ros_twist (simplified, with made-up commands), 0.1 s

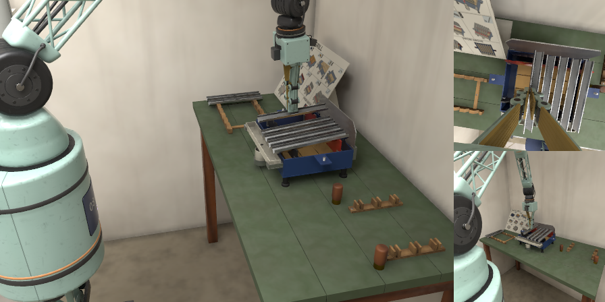R 768 345 188, 7 2 -100, 5 -100 -2, 4. Base. Camera 338 -987 795, 13 86 -49, 99 -17 -3

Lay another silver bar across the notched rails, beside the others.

twist: {linear: {x: 0.000, y: -0.004, z: -0.012}, angular: {x: 0.00, y: 0.00, z: 0.00}}
gripper: {position: 0.000}
cmd_vel: {linear: {x: 0.000, y: 0.000}, angular: {z: 0.00}}
